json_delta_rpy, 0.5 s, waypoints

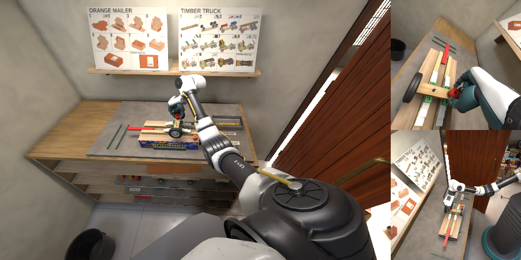R 615 -282 188, 0 -1 -100, 77 63 -1, 15, tips 15 25 124, 15 68 126, 7 44 74, -10 40 66, -22 39 59. Base. Head -33 46. Camera 61 -48 689, 59 -37 -72, -54 -84 0

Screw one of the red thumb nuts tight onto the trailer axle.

{"arm": {"position": {"x": 0.0, "y": 0.1, "z": 0.2}, "rotation": {"roll": 0.4, "pitch": -0.1, "yaw": 9.6}, "grip": 0.00, "thumb": {"thumb_x": 1.5, "thumb_y": 14.5, "thumb_z": -3.6}, "index": {"index_x": 1.8, "index_y": -16.7, "index_z": -4.8}, "middle": {"middle_x": 0.0, "middle_y": 0.1, "middle_z": -2.9}, "ring": {"ring_x": 0.0, "ring_y": 0.0, "ring_z": -3.0}, "little": {"little_x": 1.0, "little_y": 0.0, "little_z": -2.8}}, "base": {"forward": 0.0, "left": 0.2, "turn_left": 0.0}, "head": {"pan": 0.7, "tilt": -0.1}}
